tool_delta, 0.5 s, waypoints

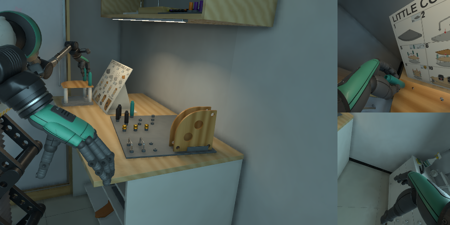R -151 268 459, 0 100 0, 99 0 12, 96, tips 15 -12 123, 21 106 124, 4 106 125, -13 107 122, -28 104 102. L -531 333 1834, 1 100 6, -29 6 -95, 13, tips 16 -33 124, 24 -60 125, 8 -61 125, -10 -43 56, -22 -42 51. Base. Camera 1303, 2 29 96, 100 -8 0

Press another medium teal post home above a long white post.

R501501500 L500499500499500500502t500501500i500498500m500499500r500500500l501501500 B500500500
